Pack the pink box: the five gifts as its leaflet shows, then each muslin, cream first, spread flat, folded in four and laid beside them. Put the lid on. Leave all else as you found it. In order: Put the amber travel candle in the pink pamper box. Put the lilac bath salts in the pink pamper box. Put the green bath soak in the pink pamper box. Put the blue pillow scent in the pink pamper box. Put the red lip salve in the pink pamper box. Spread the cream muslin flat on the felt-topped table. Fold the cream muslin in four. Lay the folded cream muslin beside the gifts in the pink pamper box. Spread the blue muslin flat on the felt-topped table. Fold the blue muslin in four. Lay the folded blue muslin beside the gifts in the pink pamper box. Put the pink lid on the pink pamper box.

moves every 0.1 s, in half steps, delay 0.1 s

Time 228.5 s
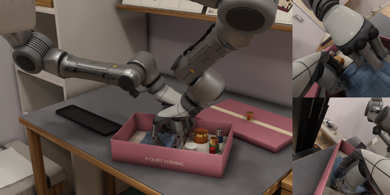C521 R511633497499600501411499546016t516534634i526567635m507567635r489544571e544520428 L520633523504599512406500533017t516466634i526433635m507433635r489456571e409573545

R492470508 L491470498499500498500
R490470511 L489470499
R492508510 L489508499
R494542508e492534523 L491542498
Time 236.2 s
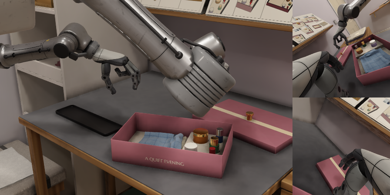C521 R549609536506599516540483590059t512513634i526589635m507589635r489544571e521555418 L476607557525597499403525503059t512486634i525412636m507412635r489456571e354576562

L463494557501490502500
L485496521
hold
hold
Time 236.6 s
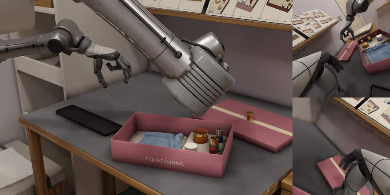C521 R549609536507599516540483590059t512513634i526589635m507589635r489544571e521555418 L470606567525597500403525498059t512486634i525412636m507412635r489456571e346573566

hold
hold
R531510515496504501500t501505500i500496500m500497500
R564522531493508504500t501506500i500493500m500493500
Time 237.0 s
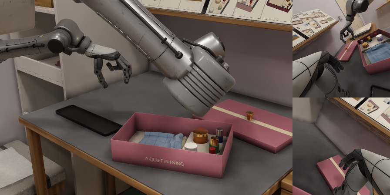C521 R550609536506599516540483590059t512513634i526589635m507589635r489544571e521555418 L470606567524597500403524498059t512486634i525412636m507412635r489456571e346573566

R581528541489510505500t501506500i500490500m500490500
R583528540489512505500t501504500i500495500m500495500e528478584
R581526539491512504500t501504500i500495500m500496500
R581524539491512504500t501504500i500498500m500498500
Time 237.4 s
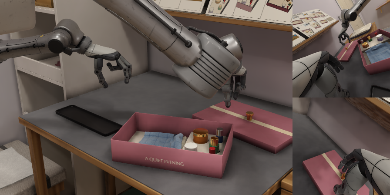C521 R567616544503600508548492588044t513520634i526580635m507580635r489544571e526552433 L470606567524597500403524498059t512486634i525412636m507412635r489456571e347573566

R578524537488512503500t500499500i499500500m500499500
R576522536490512503500t500504500i500498500m500497500r500500499
R547512523494508502500t500501500i500499500m500499500r500499500
R519502509t500503500
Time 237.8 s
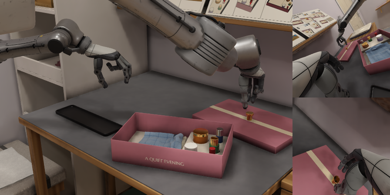C521 R582622551499600501554500584039t514522634i525578635m507577635r489544571e529547453 L470606567524597500403524498059t512486634i525412636m507412635r489456571e346573565

Rm500501500r500500501
Ri500501500
hold
R498498499
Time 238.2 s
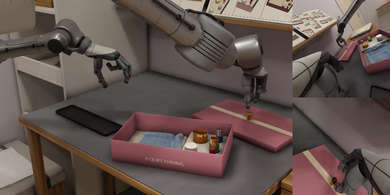C521 R583622552500600500555500584037t514524634i526577635m507578635r489543572e529547456 L470606566524597500403524498059t512486634i525412636m507412635r489456571e346573565

R497510497
R497532490
R499546488
R498544492
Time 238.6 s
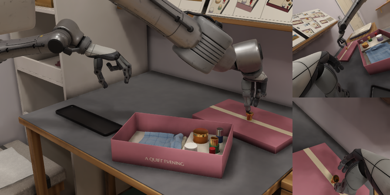C521 R583626551500600500555500584037t514524634i526578635m507578635r489544572e528548457 L470606567524597500403524498059t512486634i525412636m507412635r489456571e346573566

R499530496
hold
R498500499
R498496499
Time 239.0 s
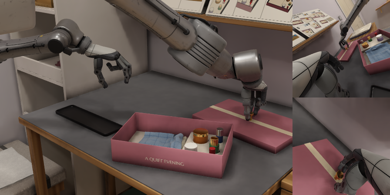C521 R584632550500600500555500584037t514524634i526578635m507578635r489544572e525550460 L470606567524597500403524498059t512486634i525412636m507412635r489456571e346573565

Rt501504500i500497500m500497500
Rt501505500i500496500m500495500
Rt501505500i500496500
Rt501504500i500496500m500495500
Rt501504500i500496500m500495500
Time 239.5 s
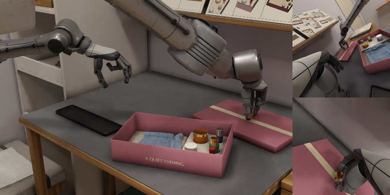C521 R584632550500600500555500584029t515529634i526574635m507574635r489544572e525550460 L470606567524597500403524498059t512486634i525412636m507412635r489456571e346573565

Rt501504500i500496500m500495500
Rt501504500i500496500m500495500
Rt501504500i500501500m500495500
Rt500504499i500498499m500498499
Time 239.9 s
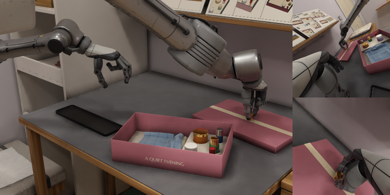C521 R584632550500600500555500584020t516533634i526571636m507568636r489544572e525550460 L470606567524597500403524498059t512486634i525412636m507412635r489456571e346573565

Rt501515495i499492498m500494497r500500497
Rt502520493i499490497m500491495
Rt501518494r500500497
R498472499t501518494i498490497m499490496r500500497
R496428499t501519493r500500497
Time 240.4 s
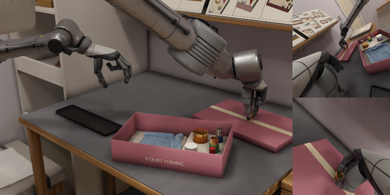C521 R584632550500600500555500584017t516535634i526570635m507567635r489544569e525550460 L470606567524597500403524498059t512486634i525412636m507412635r489456571e346573565

R493396498t502521493i498489497r500500497e538466455
R485386491500498500500t502523492i498487497m500489496r500500497
R465404478500496500500t502525490i498486496m500488495r500501497
R435434459500492500500t502526490r500501497
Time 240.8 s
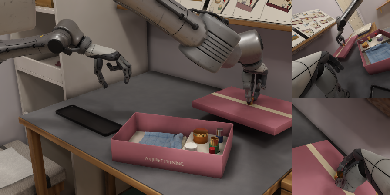C521 R583615550500600500555499584016t516535634i526570635m506567635r489544565e531545450 L470606567524597500403524498059t512486634i525412636m507412635r489456571e346573566

R413464444498488501500t502526490i498486495r500501497
R404480441499484502500t502525490r500501498
R401490439499480502500t502525490r500501498
R401496439499476502500t502525490r500502499
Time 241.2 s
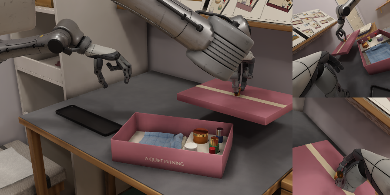C521 R567605540501600500548499588016t516535634i526569635m506566635r489545561e532544432 L470606567524597500403524498059t512486634i525412636m507412635r489456571e346573566

R401498439501472502500t502525490e493488427
R401500439501472502500t502525490e494484431
R401500439499472502500t502525490
R401500437499472502500t502525490
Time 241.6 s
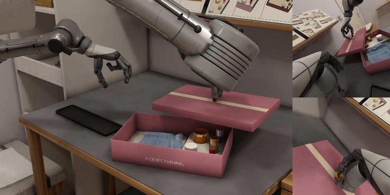C521 R548605527501600501532499595016t516536634i526570635m506566635r489547560e530543415 L470606567524597500403524498059t512486634i525412636m507412635r489456571e346573566

R401500439499472502500t501525490
R401504439499472502500t501525490
R409510445498478501500t501525490
R426518455500488500500t501525490
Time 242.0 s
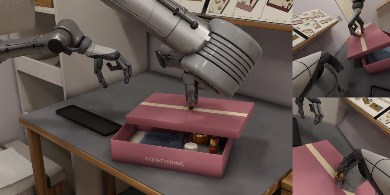C521 R528606514501600500513500599016t516536634i526570635m506566635r489547560e527540402 L470606567524597500403524498059t512486634i525412636m507412635r489456571e347573566

R451518470501496502500t501525490
R476510486t501525490i497485495
Rt501525490
Rt501525490
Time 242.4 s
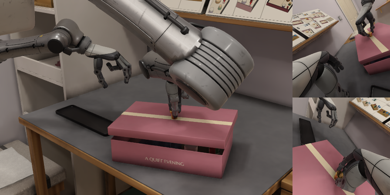C521 R517609508501600501508499600016t516536634i526570635m506566635r489547560e523542396 L470606566524597500403524498059t512486634i525412636m507412635r489456571e347573566

Rt501525490
R498500499t501525490
R496504501502498499500t501525490
R497506503504496501500t501525490
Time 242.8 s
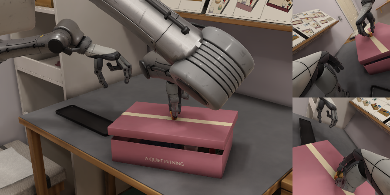C521 R517609508500600500508500600016t516536634i526570635m506566635r489547560e523542396 L470606567524597500403524498059t512486634i525412636m507412635r489456571e347573566

R499506502t501525490
R499508502502498501500t501525490
R497512503502498501500t500525490
R498514501502498499500t500525490
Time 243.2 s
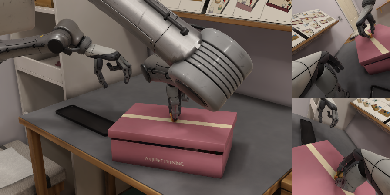C521 R517611508499600502506498600016t516536634i526570635m506566635r489547560e522543396 L470606567524597500403524498059t512486634i525412636m507412635r489456571e347573566

R498516499t500525490
R498516499t500525490
R498518499t500525490
R498518499t500525490
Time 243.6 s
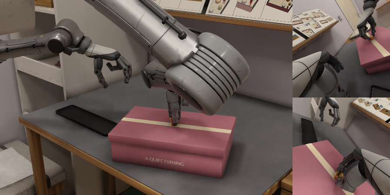C521 R517615509499600503505497600016t516536634i526570635m506566635r489547560e521545397 L470606567524597500403524498059t512486634i525412636m507412635r489456571e347573566

R498518501t500525490
R498514501t500525490
Rt500525490
Rt500525490
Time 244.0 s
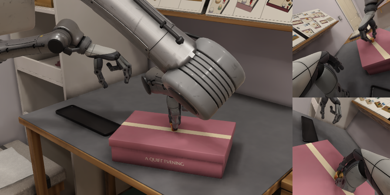C521 R517619509499600503505497600016t516535634i526570635m506566635r489547560e520547397 L470606567524597500403524498059t512486634i525412636m507412635r489456571e347573566

Rt500525490
Rt499525490
R497504497t499513496i499492498m500494498
Rt500501500i500500501m500499500
Rt500499500i500501500m500501500
hold
R498502499t500500499i500501499m500501499
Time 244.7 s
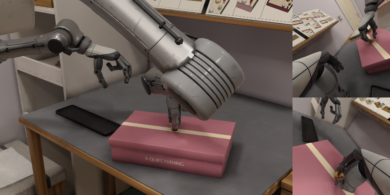C521 R517619509500600504505496600019t516534634i526571636m506568635r489547560e520547397 L470606567524597500403524498059t512486634i525412636m507412635r489456571e347573566

Rt500499500m500501500
Rt499495500i500505500m500505500
Rt498490500i500507500m500509500r500498505
R498498499t499492500m501508500
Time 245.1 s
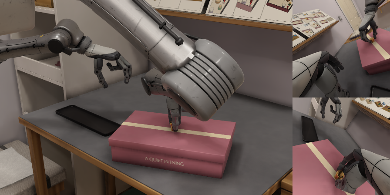C521 R517620509499600503505497600025t515531634i526574635m506571635r489547560e519547397 L470606567524597500403524498059t512486634i525412636m507412635r489456571e347573566

Rt499496500i500502500m501504500r500499506
Ri500499500r500499506
Rr500499505
R499476498498500501500r500499504
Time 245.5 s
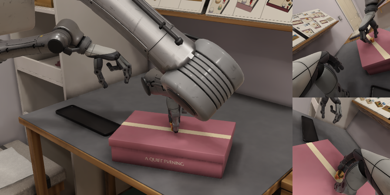C521 R517620508499600503505497600036t514525634i526578635m507577635r489545568e519547397 L470606567524597500403524498059t512486634i525412636m507412635r489456571e347573566

R503436495496500499500r500499502
R511420480499506498500t499496500i500504500m500504500
R524434458509514496500t499492500i500507500m500508500
R536456439517522495500t498489500i500510500m500511500
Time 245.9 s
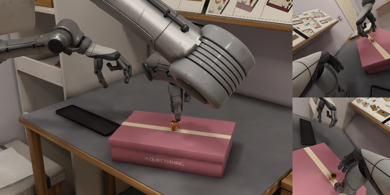C521 R519608506501600503508497600039t514523634i526579635m507579635r489543571e523541395 L470606567524597500403524498059t512486634i525412636m507412635r489456571e347573566

R544468424522526496500i500508500
R549474419524526496500
R549476421525528493500
R538484438519522493500
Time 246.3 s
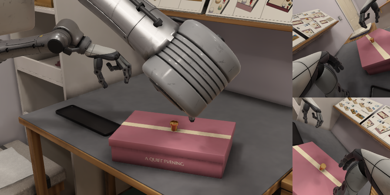C521 R529601491505598518525481595058t513514634i526588635m507588635r489543571e513536376 L470606566524597500403524498059t512486634i525412636m507412635r489456571e347573566

R518492466509512496500
R504498493
hold
R498500501500500500500
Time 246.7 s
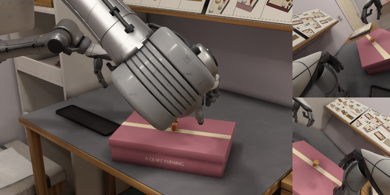C521 R534600486509597524532474591058t513513634i526588635m507588635r489543571e503536368 L470606567524597500403524498059t512486634i525412636m507412635r489456571e347573566

hold
hold
hold
hold
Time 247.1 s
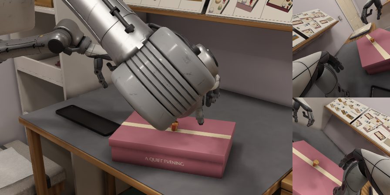C521 R534600486508597524532474591058t513513634i526588635m507588635r489543571e503536368 L470606566524597500403524498059t512486634i525412636m507412635r489456571e347573566

hold
hold
hold
hold
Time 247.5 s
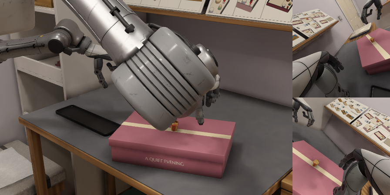C521 R534600486508597524532474591058t513513634i526588635m507588635r489543571e503536368 L470606567524597500403524498059t512486634i525412636m507412635r489456571e347573566

hold
hold
hold
hold
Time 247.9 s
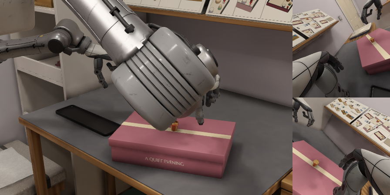C521 R534600486508597524532474591058t513513634i526588635m507588635r489543571e503536368 L470606566524597500403524498059t512486634i525412636m507412635r489456571e347573566

done
